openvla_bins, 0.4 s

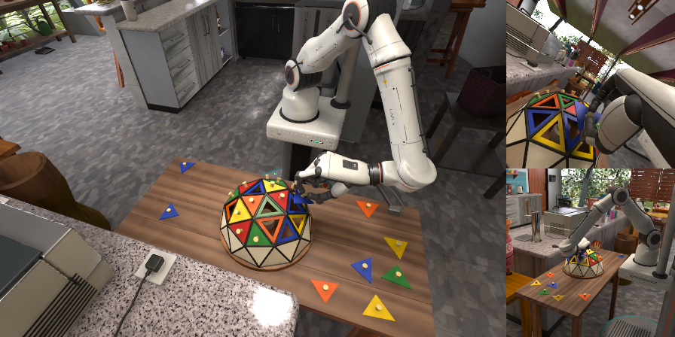R 150 77 767, -57 51 64, -78 -58 -23, 1, tips 24 50 154, 26 81 157, 9 64 92, -15 59 82, -31 58 74. Base. Camera 789, -4 -71 -70

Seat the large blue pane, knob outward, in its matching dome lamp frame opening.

130 141 140 127 127 130 0 128 128 128 128 128 128 128 128 128 128 128 128 128 128 128 128 128 128
